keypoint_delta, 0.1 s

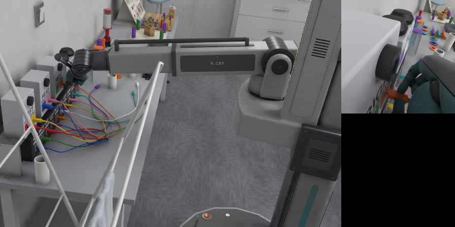R -358 722 1469, -47 88 6, 11 -1 99, 0, tips 14 37 104, 19 57 102, 7 32 70, -8 29 64, -17 31 56. Base. Camera 874, 5 48 88, 99 -10 0

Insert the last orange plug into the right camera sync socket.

R491501499499499500499499500t504520485i504481485m500500500r500500499l500500501 B500500500
